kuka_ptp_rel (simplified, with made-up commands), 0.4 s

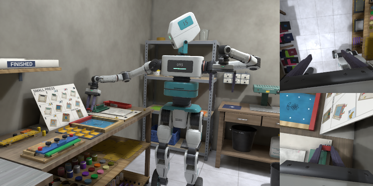R joints -20 65 31 69 -105 71 -30, 361 -703 834, 36 -2 -93, -5 -100 0, 37. L joints 112 70 -91 114 -75 105 -134, 380 331 1079, 0 0 -100, 0 -100 0, 128. Torso joints 386. Base. Camera 1981 373 1275, -92 -36 -15, -36 93 3

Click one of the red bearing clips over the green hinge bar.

R: PTP_REL {A1 0.92, A2 0.11, A3 -1.23, A4 -0.76, A5 0.13, A6 -0.50, A7 -0.26}
R: GRIP(27.0)
L: PTP_REL {A1 -0.01, A2 0.06, A3 -0.01, A4 0.00, A5 -0.02, A6 -0.02, A7 -0.06}
